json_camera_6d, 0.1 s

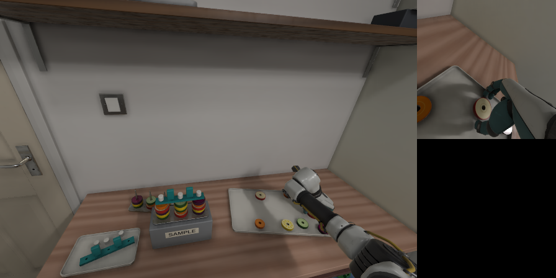R 471 323 734, -4 90 44, 100 2 5, 57, tips 15 11 125, 24 83 126, 6 83 125, -10 40 66, -21 39 59. Base. Camera 622, 4 -90 -44
{"arm": {"position": [0.471, 0.323, 0.734], "rotation": [-0.037, -0.438, 0.898, 0.998, 0.021, 0.052], "gripper": 0.057, "thumb": [0.015, 0.011, 0.125], "index": [0.024, 0.083, 0.126], "middle": [0.006, 0.083, 0.125], "ring": [-0.010, 0.040, 0.066], "little": [-0.021, 0.039, 0.059]}, "base": [0.000, 0.000, 0.000]}

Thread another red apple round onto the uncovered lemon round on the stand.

{"arm": {"position": [0.470, 0.326, 0.736], "rotation": [-0.038, -0.439, 0.898, 0.998, 0.020, 0.052], "gripper": 0.057, "thumb": [0.015, 0.011, 0.125], "index": [0.024, 0.083, 0.126], "middle": [0.006, 0.083, 0.125], "ring": [-0.010, 0.040, 0.066], "little": [-0.022, 0.039, 0.059]}, "base": [0.000, 0.000, 0.000]}
